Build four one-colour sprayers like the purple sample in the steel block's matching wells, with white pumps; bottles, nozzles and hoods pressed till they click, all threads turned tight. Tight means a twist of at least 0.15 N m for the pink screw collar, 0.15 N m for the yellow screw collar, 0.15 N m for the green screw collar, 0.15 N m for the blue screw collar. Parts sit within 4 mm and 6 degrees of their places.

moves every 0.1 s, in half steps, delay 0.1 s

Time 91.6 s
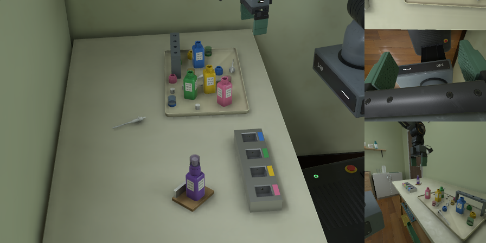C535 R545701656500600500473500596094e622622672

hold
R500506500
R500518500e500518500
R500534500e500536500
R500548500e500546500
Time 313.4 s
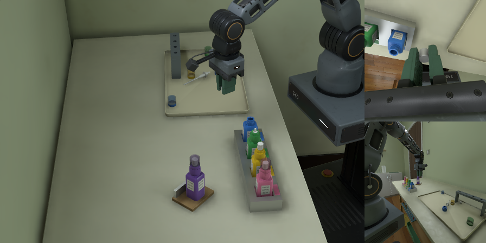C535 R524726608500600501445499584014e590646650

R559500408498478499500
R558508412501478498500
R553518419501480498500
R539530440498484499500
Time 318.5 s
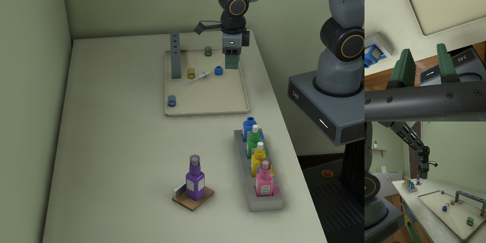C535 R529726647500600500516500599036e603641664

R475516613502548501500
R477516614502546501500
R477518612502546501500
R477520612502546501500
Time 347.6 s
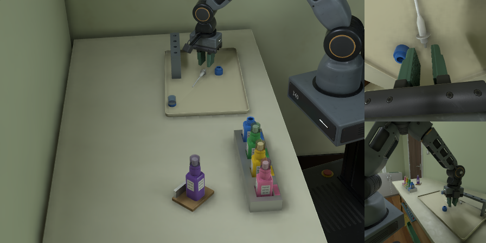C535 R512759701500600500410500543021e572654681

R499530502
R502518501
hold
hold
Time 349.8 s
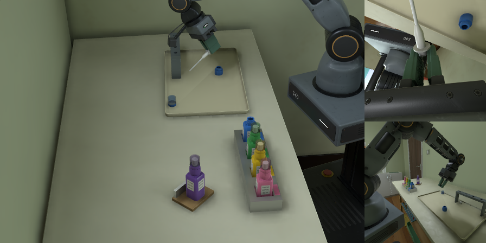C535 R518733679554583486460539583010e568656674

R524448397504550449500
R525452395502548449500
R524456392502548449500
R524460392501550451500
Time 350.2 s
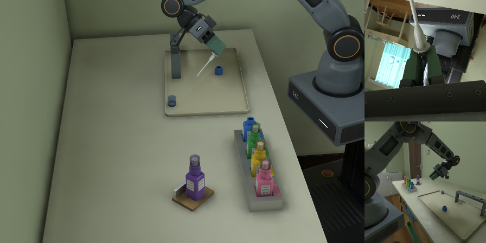C535 R523722657571561465506543590010e565658670

R522464390501550451500
R522464390501550451500
R520468389504550449500
R520470389503550451500
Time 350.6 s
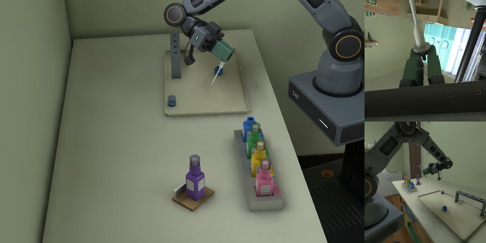C535 R527714634572536440551531580010e566658666

R520474389501550451500
R519478393501548452500
R518488414502538461500
R516496436503528474500
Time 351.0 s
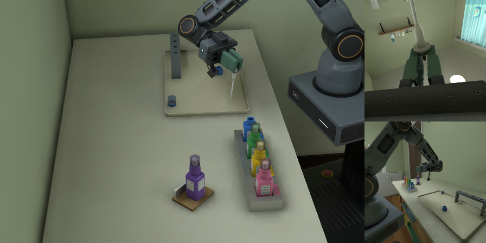C535 R531709612557514419581507558010e571654661

R510500465502516486500
hold
R501502498
hold
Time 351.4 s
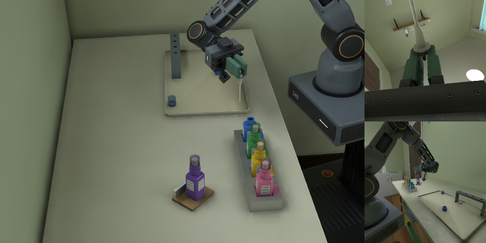C535 R532709606550510414587499550010e574653660

hold
hold
R509500484498500499500
R518502466
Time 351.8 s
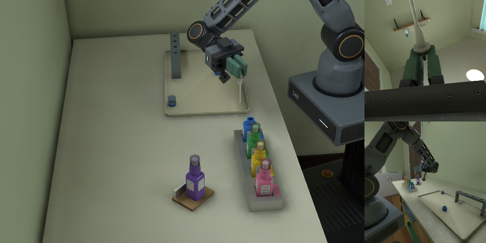C535 R533709605550510414587499550010e574653659

R525504455499500502500
R524506457499500502500
R520512466
R513520477
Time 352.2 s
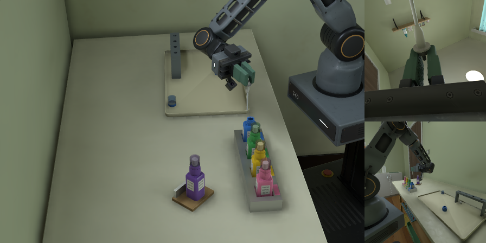C535 R537710596550510414586500550010e575652656

R506526487
R502534494
R500552500
R500566500
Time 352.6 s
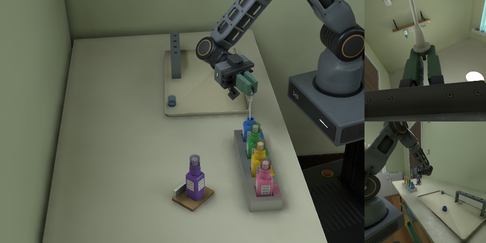C535 R539717594550509414587500550010e573654654

R500566500
R500558500
R502546501
R500538500
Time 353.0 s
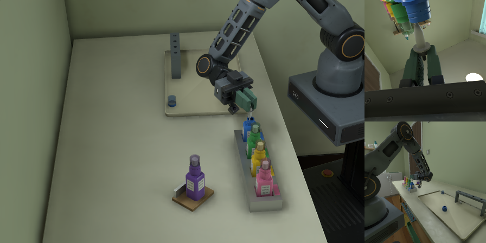C535 R539730594550509414587500550010e566659652

R500534500
R498532499
R497520497
hold
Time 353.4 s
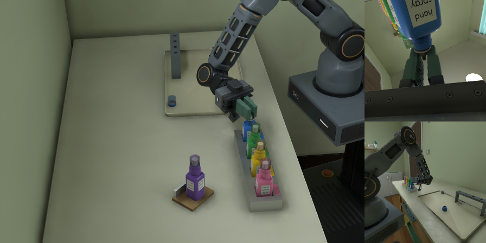C535 R539736594550509414586500551010e562663651

hold
R497504497499502502516
hold
hold
R495504495502500501500
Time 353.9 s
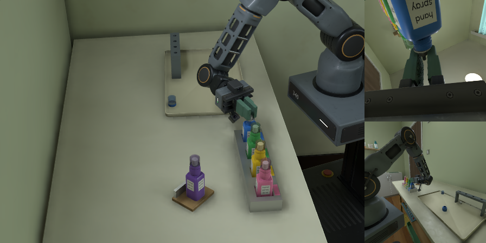C535 R539736594550509414586501550010e562664651

hold
R500500500
hold
hold
hold
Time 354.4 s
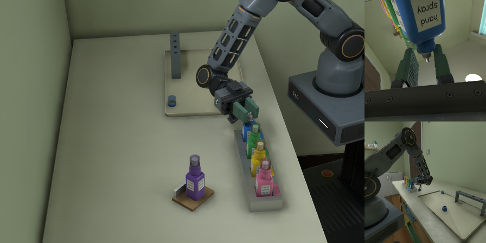C535 R539737594550509414586500550026e562664650

R500476508500496506512
R499456520500488515500
R496456553501476527500
R491470587502464538500
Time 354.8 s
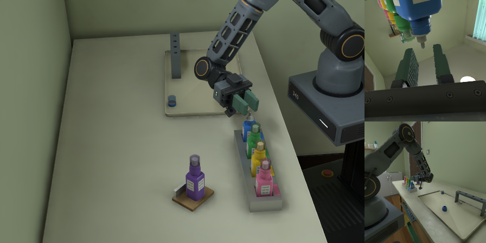C535 R539731597554514417583506555029e564661652

R487484606504458545500
R486494612503456549500
R485502614503454549500
R484506616504454547500
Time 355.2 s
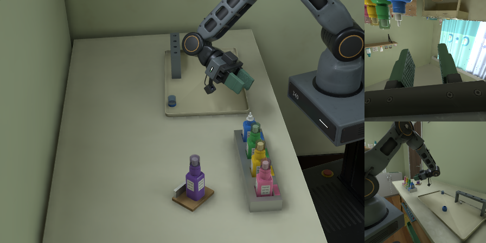C535 R536728619568536436558528577038e567657659

R483512616504454547500
R481514615501454548500
R481518615503456549500
R481520615503456549500
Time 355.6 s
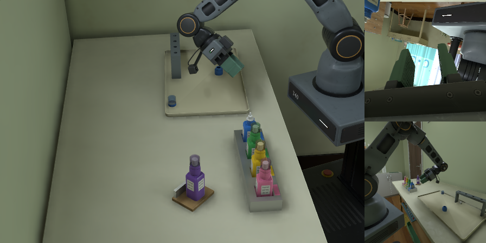C535 R533731643568561459518540590038e570655664

R479524613503454549500
R477526612504454547500
R477530612504456547500
R476534610503456549500
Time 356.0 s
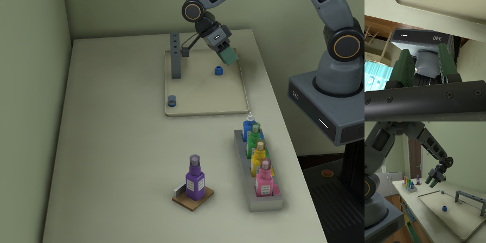C535 R529736667552583480476536590038e575652669

R476540608505454549500
R476546603505454549500
R477556591503456549500
R481566578502458546500
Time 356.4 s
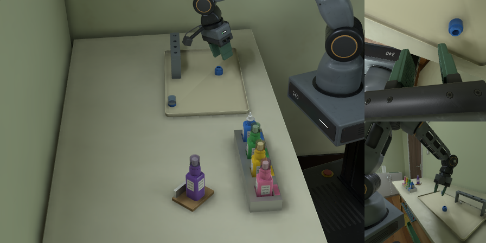C535 R524744689524597495439519577038e580649674

R486566550502466536500
R492556523503478526500
R496534505503488513500
hold
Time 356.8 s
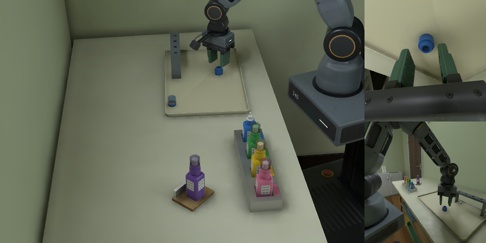C535 R522757697501600500422501563038e580649678

hold
R500500500
R500504500
R499520502499502502500
R499534502
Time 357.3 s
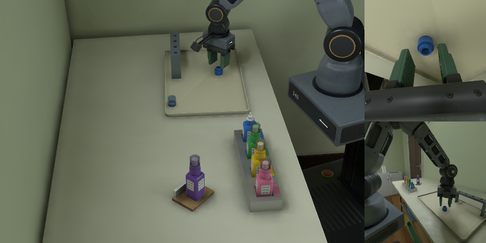C535 R522757698501600500422500562038e580650678

R499538502
R500534500
R500520500
hold
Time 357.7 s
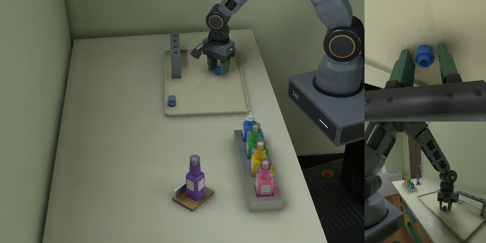C535 R522765698500600500422500563038e576652680

hold
R500500500500500500462
hold
hold
hold
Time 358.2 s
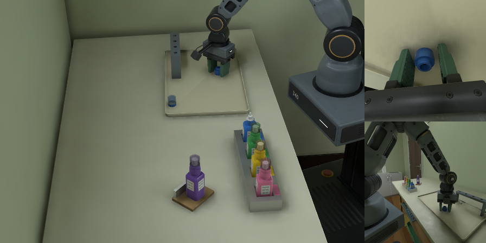C535 R522766698500600500422500563038e575653680

hold
hold
hold
hold
R501472496500490500500
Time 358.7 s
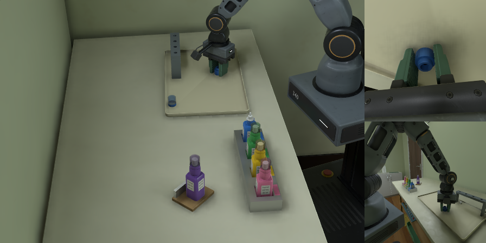C535 R522765698500600500422500563027e575653680

R503444490500478500500
R506420472500460500500
R508414448500442500500
R513420425500434500500
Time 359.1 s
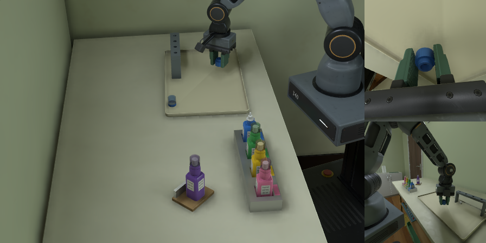C535 R523753694500600500411500545027e582648677

R516432411500432500500
R517442403498432499500
R516450397499430498500
R517458393499430498500
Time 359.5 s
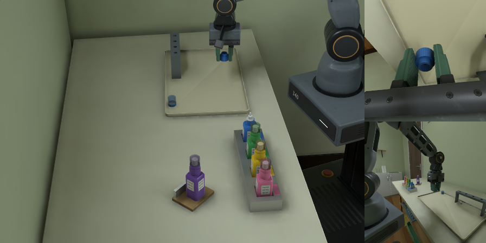C535 R526739675499600500400499496027e595643669

R518464391498432499500
R518468389498432499500
R518472389498432499500
R517476386498432499500
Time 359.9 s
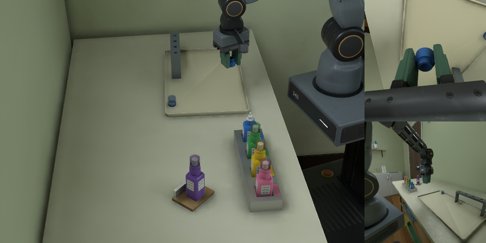C535 R529731652500600500414500449027e602642665

R519482385498430499500
R519486385500430500500
R519490385500432500500
R517494384499432498500
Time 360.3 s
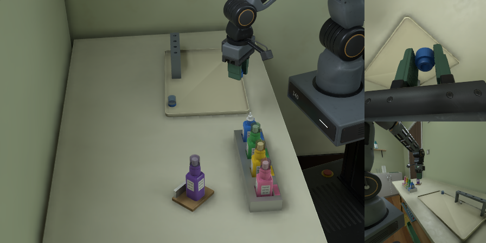C535 R533727628499600501450500414027e602642661

R517500384499432498500
R517508384498432499500
R519518393498434499500
R514532421498448499500
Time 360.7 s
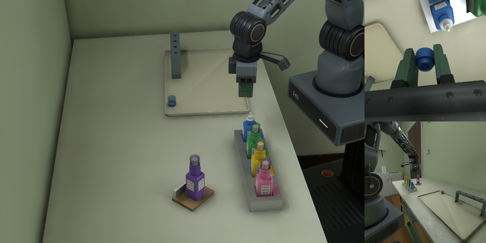C535 R536728605500600501497501400027e597644653

R506540454498464499500
R501530480498480499500
hold
hold
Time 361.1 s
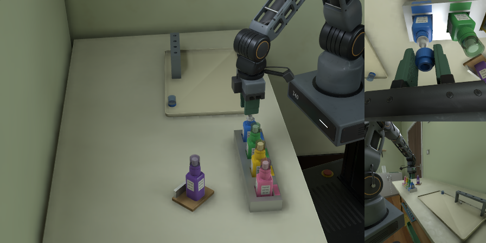C535 R537734596500600500520500402027e593646647

hold
R501506502
R505512505
R505518505
R501522504
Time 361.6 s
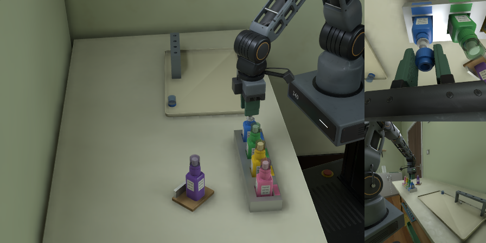C535 R538735596500600500520500402027e593646647

R499528502
R499528502500508500500
R500520500499544502500
R500510500501584502500
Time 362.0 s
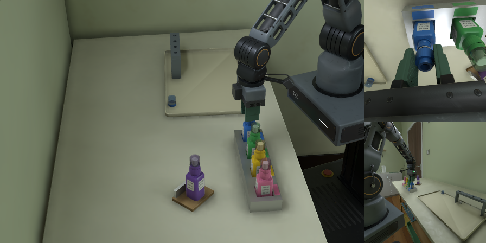C535 R538740597500600500518500402027e592647645

R502504501500604500500
R503504503500610500500
R501506502500610500500
R502508501500610500500
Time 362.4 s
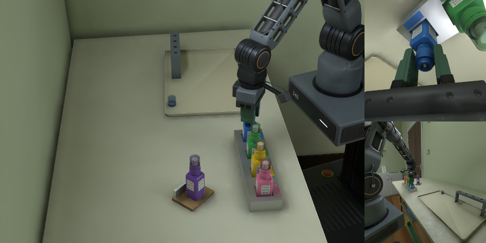C535 R538742597500600500451500413027e592647645

R501510498500610500500
R500510500499602502500
R500506500500564500500
R499504498500526500500
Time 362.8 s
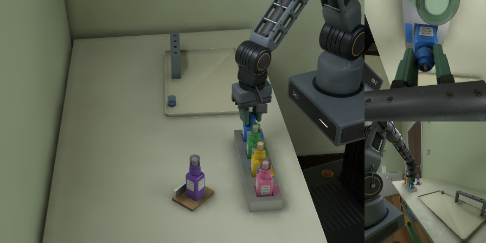C535 R539743597500600500404500472027e591647645

hold
hold
R498504499500542500500
R498504499499584502500
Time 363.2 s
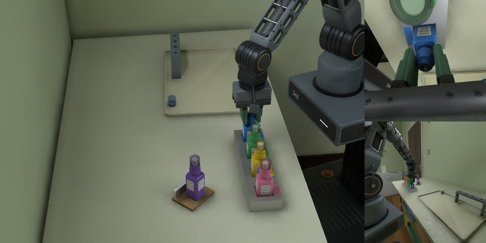C535 R539743597500600500401500484027e591648645

R498504499499604502500
R498504499499606502500
R498504499500608500500
R498504501500608500500
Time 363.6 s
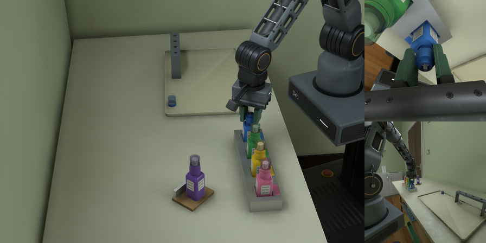C535 R539743597500600500413500550027e591648645

R498504501501608502500
R498504501501608502500
R498504501501608502500
R499504502502608501500
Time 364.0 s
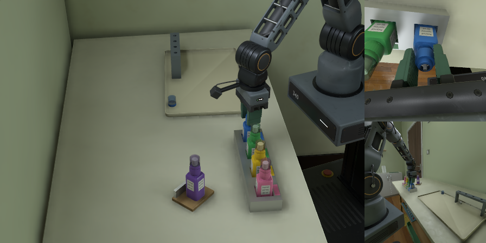C535 R539743597500600500474500597027e591648645

R499504502500606500500
R499504502500606500500
R499504502502608501500
R501504502502608501500
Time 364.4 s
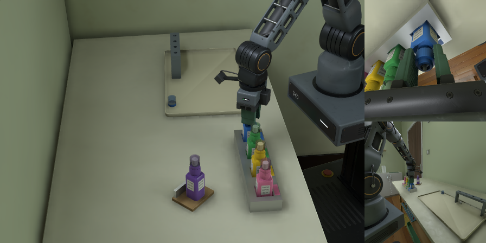C535 R539743597500600500549500587027e591647645

R501504502502608501500
R501504502502608501500
R501504502500606500500
R501504502500606500500
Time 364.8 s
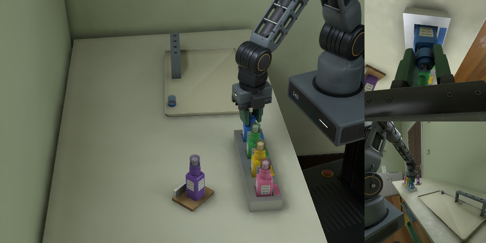C535 R539744597500600500596500526027e591648645

R501504502502608501500
R501504502502600501500
R501504502500564500500
hold
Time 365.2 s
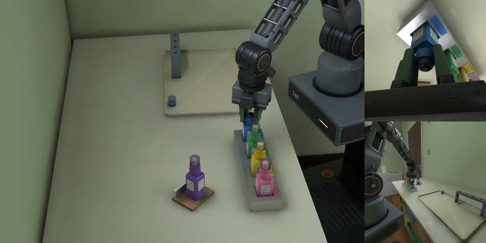C535 R539744597500600500588500453027e591648645

R502504501502504501500
hold
hold
R503504503500500500510
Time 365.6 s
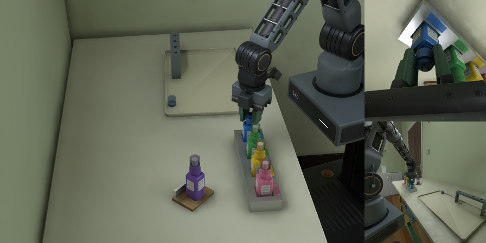C535 R539744597500600500582500443027e591648645

hold
hold
hold
R498498499500490500500
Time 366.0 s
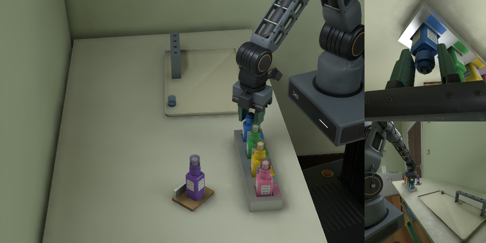C535 R539744598500600500582500443037e591648645

R498498499500454500500
R500500500500414500500
R500500500500392500500
R499500502500388500500
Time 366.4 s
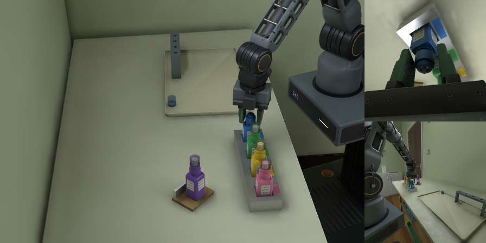C535 R539744598500600500598500481037e591648645

R498498501501388498500
R498498501501386498500
R498500499500386500500
R500500500500388500500
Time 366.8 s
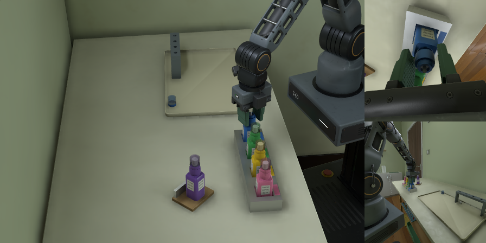C535 R539744598500600500580500560037e591648645

R500500500500388500500
R498500499500388500500
R498500499500388500500
R498498499501388498500
